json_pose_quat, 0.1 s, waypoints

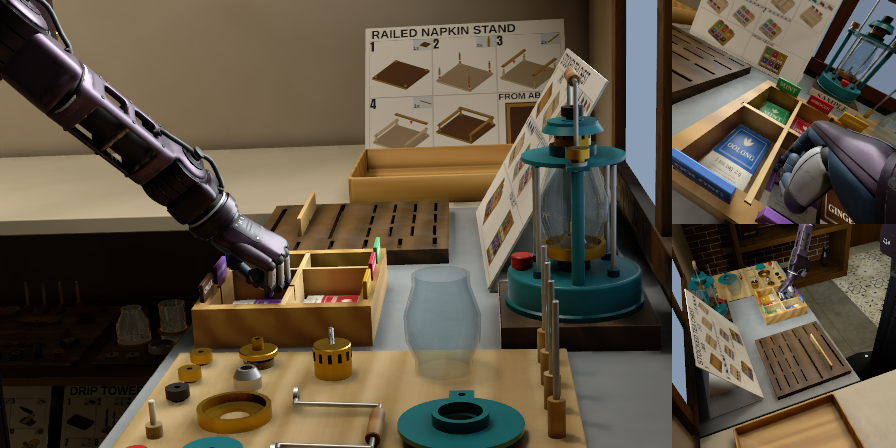R 424 -305 845, -1 30 -96, 99 -13 -5, 0, tips 18 37 68, 14 42 105, 5 37 62, -9 34 56, -19 32 50. Base. Camera 504 -1656 1263, 1 97 -24, 100 -2 -6
{"arm": {"position": [0.424, -0.305, 0.845], "rotation": [0.115, -0.747, -0.648, -0.096], "gripper": 0.000, "thumb": [0.018, 0.037, 0.068], "index": [0.014, 0.042, 0.105], "middle": [0.005, 0.037, 0.062], "ring": [-0.009, 0.034, 0.056], "little": [-0.019, 0.032, 0.050]}, "base": [0.000, 0.000, 0.000]}

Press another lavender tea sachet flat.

{"arm": {"position": [0.424, -0.309, 0.846], "rotation": [0.114, -0.747, -0.647, -0.098], "index": [0.014, 0.041, 0.104]}, "base": [0.000, 0.000, -0.001]}
